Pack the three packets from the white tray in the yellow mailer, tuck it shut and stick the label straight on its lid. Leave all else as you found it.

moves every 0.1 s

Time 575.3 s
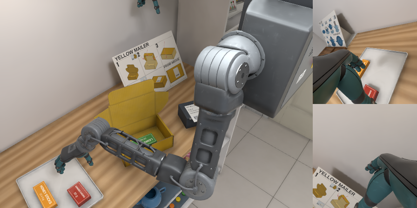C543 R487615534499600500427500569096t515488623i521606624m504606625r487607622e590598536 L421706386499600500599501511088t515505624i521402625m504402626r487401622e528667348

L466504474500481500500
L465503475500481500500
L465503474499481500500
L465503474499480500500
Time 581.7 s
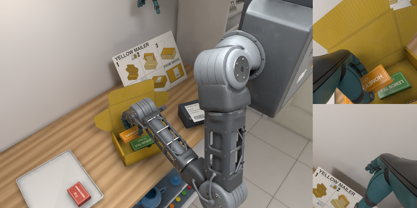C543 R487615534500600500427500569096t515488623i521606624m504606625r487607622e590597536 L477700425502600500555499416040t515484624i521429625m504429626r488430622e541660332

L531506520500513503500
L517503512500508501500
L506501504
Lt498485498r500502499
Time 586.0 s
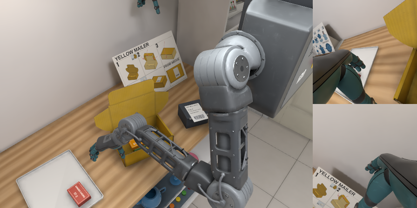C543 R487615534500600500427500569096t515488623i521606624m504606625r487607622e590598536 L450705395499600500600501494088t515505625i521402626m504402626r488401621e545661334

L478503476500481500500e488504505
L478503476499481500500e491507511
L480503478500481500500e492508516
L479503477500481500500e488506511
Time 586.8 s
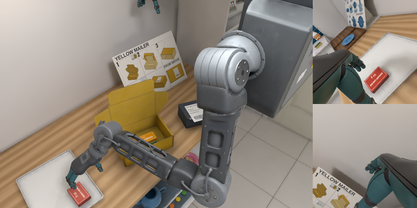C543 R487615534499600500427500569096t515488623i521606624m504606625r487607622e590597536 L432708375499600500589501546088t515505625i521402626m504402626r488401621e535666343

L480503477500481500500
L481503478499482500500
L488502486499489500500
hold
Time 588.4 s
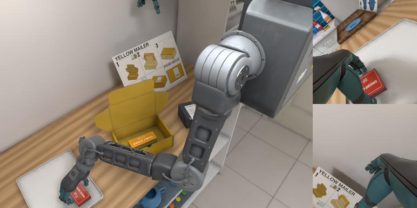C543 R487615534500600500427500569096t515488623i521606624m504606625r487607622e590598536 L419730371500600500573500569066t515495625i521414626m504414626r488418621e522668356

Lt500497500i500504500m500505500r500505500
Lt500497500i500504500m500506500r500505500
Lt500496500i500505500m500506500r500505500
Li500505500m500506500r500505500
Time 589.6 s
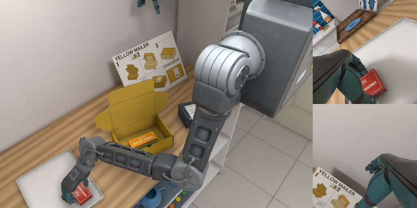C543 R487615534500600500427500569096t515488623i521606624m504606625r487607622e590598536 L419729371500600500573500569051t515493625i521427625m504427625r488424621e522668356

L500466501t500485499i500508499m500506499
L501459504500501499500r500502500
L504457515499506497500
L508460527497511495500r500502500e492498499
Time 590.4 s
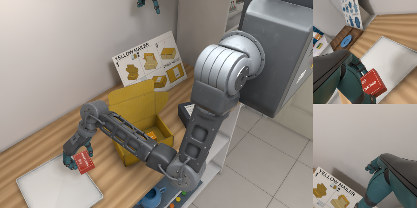C543 R487615534500600500427500569096t515488623i521606624m504606625r487607622e590598536 L426700390510599494588494547050t515492624i521427626m504427626r488427622e519667355

L516481530501518494500
L516483528501518495500
L517486524502518495500
L517488521503518496500
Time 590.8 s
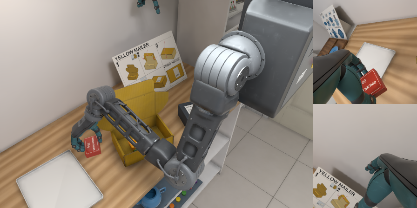C543 R487615534500600500427500569096t515488623i521606624m504606625r487607622e590598536 L432693401515598492596487525050t515492624i521427626m504427626r488427622e517667356

L518490518504519497500
L518492516504519497500
L519494514504518498500
L519496512505518499500
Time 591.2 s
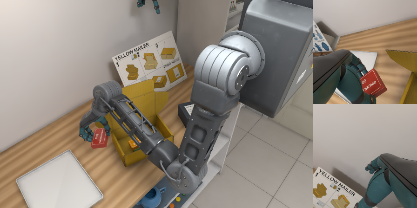C543 R487615534499600500427500569096t515488623i521606624m504606625r487607622e590598536 L441689409518598492598482493050t515492624i521427626m504427626r488427622e520667352

L520498510505518499500
L520499509505518500500
L520501509505518500500
L521503508505518501500
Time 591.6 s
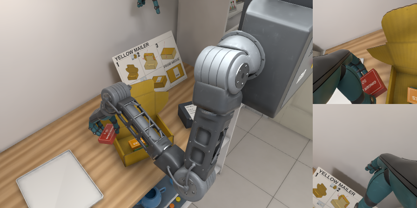C543 R487615534500600500427500569096t515488623i521606624m504606625r487607622e590598536 L450688413516599495592483466050t515492624i521427626m504427626r488427622e525666346

L522505507505518502500
L524506507505518502500
L525507508504518502500
L526509509504518503500
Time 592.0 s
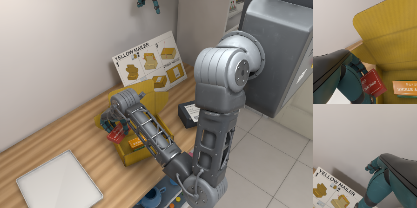C543 R487615534500600500427500569096t515488623i521606624m504606625r487607622e590598536 L460691417512599497580489441050t515492624i521427626m504427626r488427622e531663338

L528510510504518504500
L529512512504518504500
L531513515503518504500
L533514518502517505500
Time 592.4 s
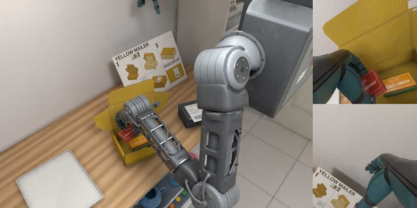C543 R487615534500600500427500569096t515488623i521606624m504606625r487607622e590598536 L472696422506600500561496421050t515492624i521427626m504427626r488427622e536660330

L532514520501515505500i499508498m501507497r500502500
L528512519500512504500
L516507512500507502500
L506502504500503501500
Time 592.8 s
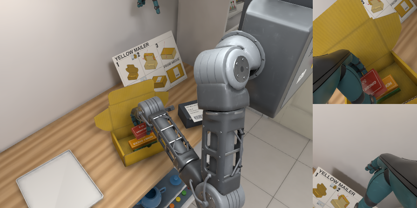C543 R487615534500600500427500569096t515488623i521606624m504606625r487607622e590598536 L484701429500600500547500412050t515493624i521427625m504428625r487428622e538659329

hold
hold
L497510506
L494521512500501499500
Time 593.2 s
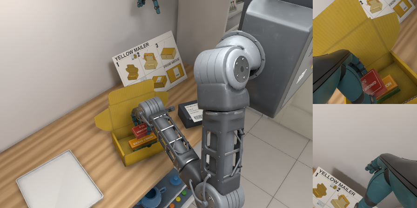C543 R487615534499600500427500569096t515488623i521606624m504606625r487607622e590598536 L483703430500600500546500411050t515493624i521427625m504428625r487428622e537659330

L495529513
L497531508
L499530503
L499525501
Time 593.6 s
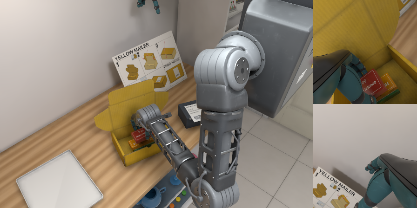C543 R487615534500600500427500569096t515488623i521606624m504606625r487607622e590598536 L482715434500600500545499411050t515493624i521427625m504428625r487428622e536662334

L500520500
L500515500
L500508500
Li500507499m500505499
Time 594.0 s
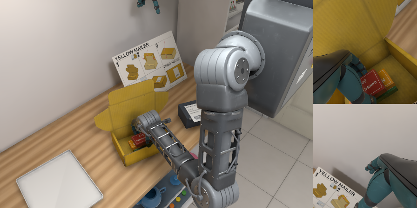C543 R487615534500600500427500569096t515488623i521606624m504606625r487607622e590598536 L481722434500600500545500411050t515493624i521428625m504428625r487428622e536662335

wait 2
L500500499t500493500i500503499m500503499
L500498499t500501500i500501500m500501500r500501500
L500491500t500502500i500498500m500498500r500498500
L500483500t500504500i500496500m500496500r500495500
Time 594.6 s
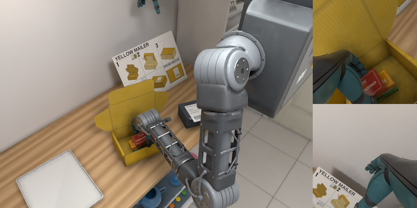C543 R487615534500600500427500569096t515488623i521606624m504606625r487607622e590598536 L482720434500600500545500411053t516495624i521427625m504427625r487428622e536662335

L501473499t500509500i500484500m500483500r500485500
L502464496t500515499i500477500m500478500r500477500
L504458491t500508500m500481500
L506458487t500501500r500489499
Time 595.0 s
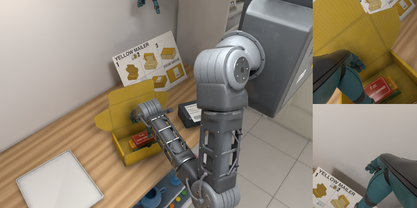C543 R487615534499600500427500569096t515488623i521606624m504606625r487607622e590598536 L483703431500600500545500411090t515508624i521403625m504404625r487404622e535660331

L505473490
Lt500498500
hold
hold
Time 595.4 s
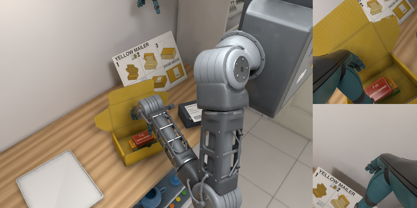C543 R487615534499600500427500569096t515488623i521606624m504606625r487607622e590598536 L484699430500600500545500411088t516505624i521402625m504402625r487401621e535659329

R499510493494504501500t500505501i500495501m500494500r500494500 L497497499501501500500t499494500i500506500m500506500r500507500
R498520486487509503500t500512501i500488501m500488500r500488500 L495495498501502500500t499487500i500512500m500512500r500513500
R497525482484511503500t500512501i500486501m500488500r500488500 L494494497501502499500t500488500i500512500m500512500r500513500
R498524482485511502500t500512500i500489500m500488500r500488500 L494494499t500489500i500512500m500512500r500513500
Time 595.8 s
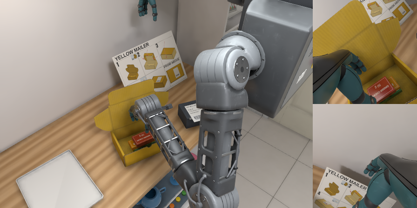C543 R486622528496599485435509575081t515499624i521594626m504595625r488596622e590602536 L482697429501600501543501410066t515494624i521413625m504413625r487413621e533658327

R500523482486512501500t500512500i500489500m500488500r500488500 L494493499501502499500t500489500i500510500m500511500r500506500
R501522482486513499500t500512500i500489500m500488500r500488500 L494493498501502499500t500497500i500501500m500501500r500504500
R502521482486513498500t500504500i500499500m500499500r500495500 L494494498501502499500t500493499i500504499m500501499r500504500
R502520482487513497500t501516498i500492499m500496499r500495500 L494494499502502499500t500497500i500503500m500503500
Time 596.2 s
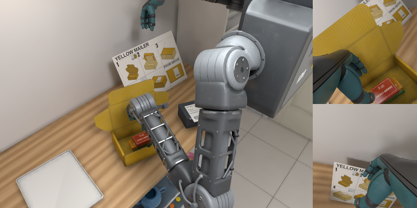C543 R487633519491593464452528583057t515512624i521583626m504584625r488582622e589609534 L479694429503600503541501409048t515484624i521422625m504420625r487422621e530657326

R503519482487514496500t500503500i500496500m500495500 L494494498502502498500t500501500i500501500m500501500r500502500
R504518482488514496500t500501500m500495500 L494493498t500496500i500503500m500502500
R505517483488514495500t500506500i500495500 L494492498501501499500t500501500i501500500m500501500
R506516482488514495500t500499500i500501500 L495492498502501499500t500495500i500503500m500502500
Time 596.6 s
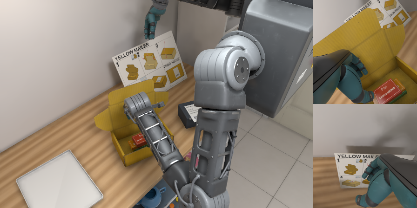C543 R488640511488585449472546584042t515520624i521576625m504579625r488579622e587614531 L477691428505600505539503408044t515483624i521424625m504423625r487423621e527656325

R505516482489514494500i500502500e496516492 L494491498502501499500t500501500i500499500
R506515483489514494500 L494491499502501499500
R506514483489514494500 L494491499502501499500t500501500i500499500
R507514483490514493500 L494491498502501498500
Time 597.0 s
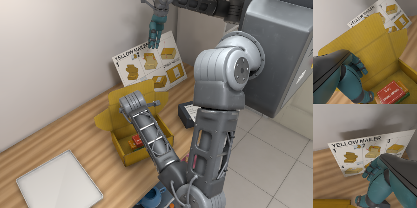C543 R491646503483577439494561579048t515516624i521579626m504579625r488579622e586621528 L475687427507599508538505407044t515483624i521424625m504423625r487423621e524655324

R507514483490515492500e500504498 L494491498
R507513484490515493500e502501500 L494491498502501499500
R508512485490515493500e503502500 L495490499502501499500e497499501
R509513483490514493500e504501501 L495491498502501499500
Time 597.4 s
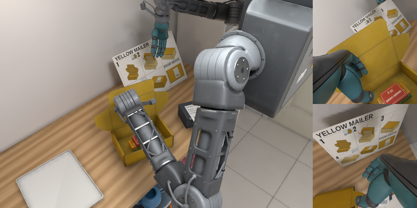C543 R494652495476570432518572567048t515516624i521579626m504579625r488579622e587622528 L472683427508599510536507407044t515483624i521424625m504423625r487423621e522654324

R508513484491514492500e503503500 L495490499502501499500
R508512485491514492500 L495491499502501499500
R508511484490515492500 L495490499502500499500
R508510485490515493500 L496490500502500498500
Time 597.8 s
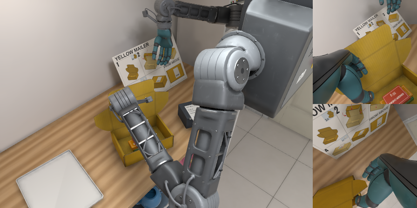C543 R496656489470564429537576553048t515516624i521579626m504579625r488579622e588625527 L470679426510599513536509407044t515483624i521424625m504423625r487423621e520654324

R508511485491514493500 L496490500502500498500
R508511485491514492500 L495490499502500499500
R508510485491515492500 L495490499502500499500
R508510485491515493500 L495490500502500499500
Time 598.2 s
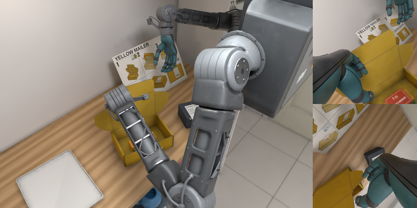C543 R500661482460557429557577529048t515516624i521579626m504579625r488579622e591631525 L468674426512598516536511407044t515483624i521424625m504423625r487423621e518653324

R508510486491515493500 L496490500503500499500
R509510486491515492500 L497490500503500499500
R509510486491515492500 L497490501502500499500
R508510486491515493500 L496490501502500499500
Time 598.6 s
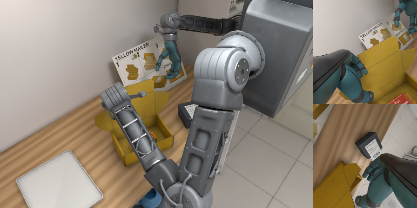C543 R503665476450553432570572504048t515516624i521579626m504579625r488579622e595637522 L467670427514597520536514408044t515483624i521424625m504423625r487423621e517653324

R508509486491515493500 L497490501503500499500
R507509486490515493500 L497490501503500499500
R507509487490515493500e513516490 L497490502502500499500
R507509487491515493500 L497490502502500499500
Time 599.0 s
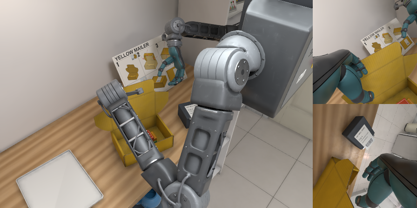C543 R506669470440550437575563478048t515516624i521579626m504579625r488579622e601643519 L465666427515596523536517408044t515483624i521424625m504423625r487423621e515653325

R507509486491515493500 L497490501503500498500
R507509487491515493500 L497490501
R507509487491515493500 L498490502502500499500
R507509488491515493500 L498490504503500499500
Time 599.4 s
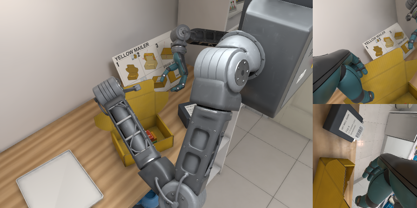C543 R508673465432548445573550454048t515516624i521579626m504579625r488579622e608649515 L464661428517595527536519409044t515483624i521424625m504423625r487423621e514653326

R507509488491515493500 L499491505503500498500
R506509487491515493500 L499492505503500499500
R505509488491515493500 L500492505503500499500
R505509489491515493500 L500491506503500498500
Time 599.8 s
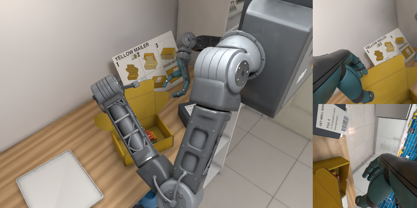C543 R511677460426549455564535432048t515516624i521579626m504579625r488579622e615653511 L464657431519593531537523410044t515483624i521424625m504423625r487423621e512654328

R505508489492515493500 L500491506502501498500
R504508488492515493500 L499491505502501499500
R504509488491515493500 L499491505503500499500
R504509490492515494500 L500492505503500499500
